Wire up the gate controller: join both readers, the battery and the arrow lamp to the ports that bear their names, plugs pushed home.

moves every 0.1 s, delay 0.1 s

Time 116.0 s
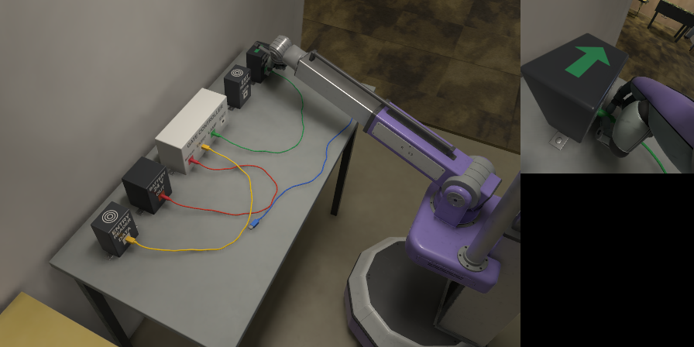C549 R509782626468594504537508592000t519536605i519558604m507532570r492529564l482531557e537739581

Rt500495500i499504501
Rt499491499i498509501m500501508r500501506l500500502
Rt499492500i498510501m500501506r499501507l500500509
R501501500t499497499i499505500m499502511r499501509l500501507
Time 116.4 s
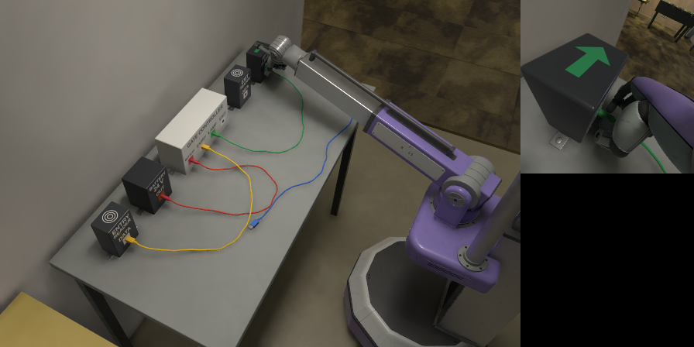C549 R509782626468594504537508592001t519531605i518562605m507533571r492529566l483531557e537739581

Ri500501500r499502508l500501509
R501499499t499500499i500501500m500503506r500501503l500500505
R502495499i500501500m500502504r500501503l500501506
R508490496500502500500m500501503r500501502l500501502
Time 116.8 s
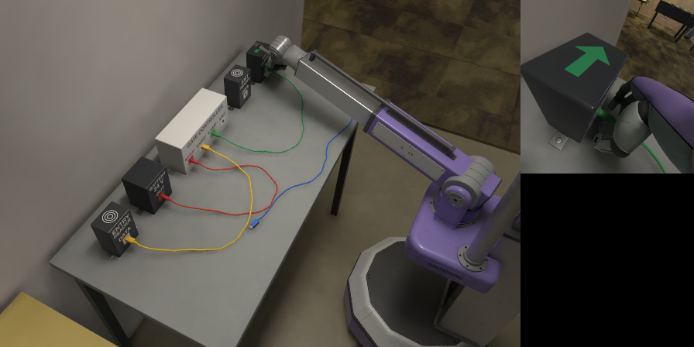C549 R509782626468594504537508592008t518528604i518568605m506535581r491531576l482531567e537739581

R517485492500504500500m500501503l500501502
R529484485501507501500l500501502
R541486479502510501500m500501502
R550491475502513501500m500500502
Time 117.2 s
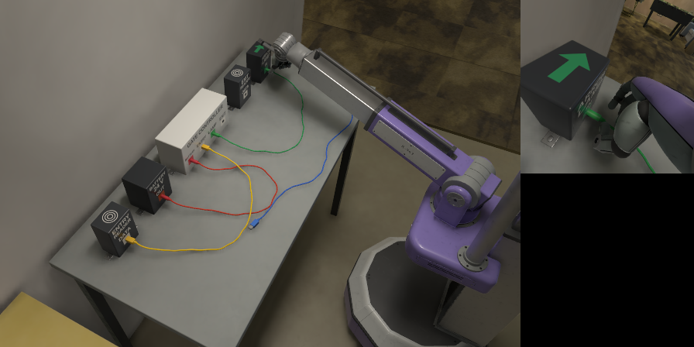C549 R515776623467594507542508591010t517527604i518569605m507536585r491532578l482532569e541734577

R554495473502515501500
R556500472501516501500
R556501472502516501500
R556502473502516501500
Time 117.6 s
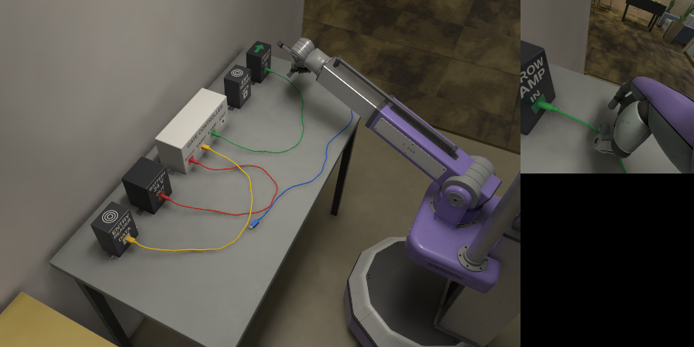C549 R535774613467593515558507581010t517527604i518569605m507536587r491532578l482532570e556733565

R555503473502516500500
R555505473502516500500
R556505473502516500500
R556506474502516500500
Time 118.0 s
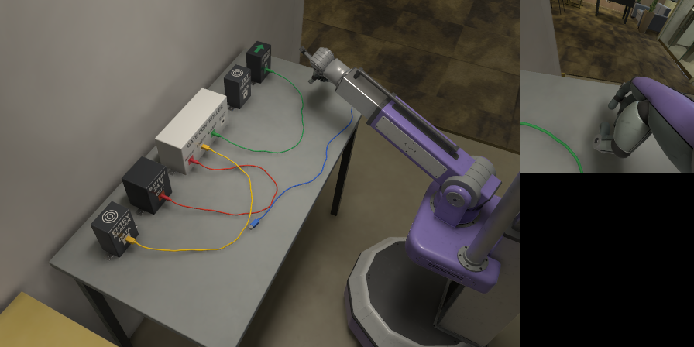C549 R560774601471592527576505565010t517527604i518569605m507536587r491532578l482532570e575737550

R556506475502517500500
R551509478502516499500
R545511482501514499500
R534513489501511499500
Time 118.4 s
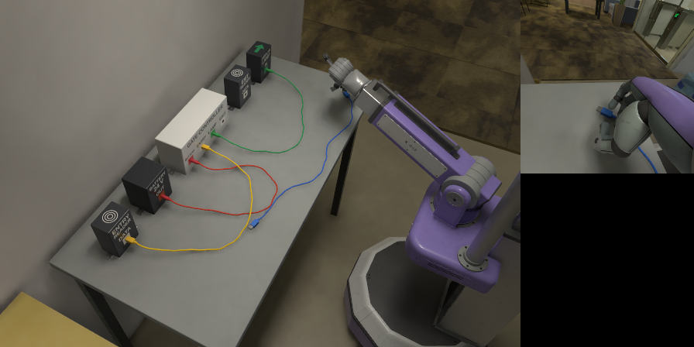C549 R581777592477591535588504548010t517527604i518569605m507536587r491532578l482532570e588740542

R520511496501507500500
R508508501500504499500
hold
R500502501
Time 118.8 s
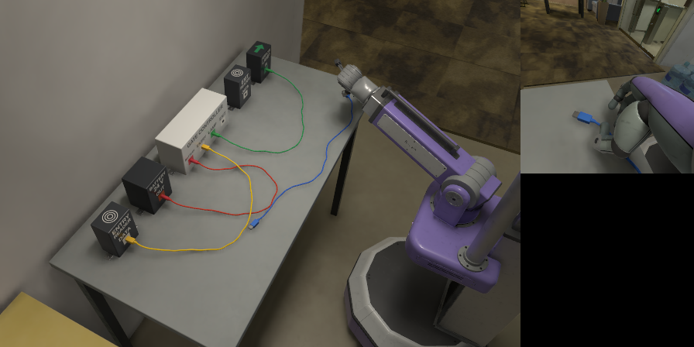C549 R588780591480590538591503540010t517527604i518569605m507536587r491532578l482532570e591743541

R500502500500500500500
hold
hold
R499504504500499500500
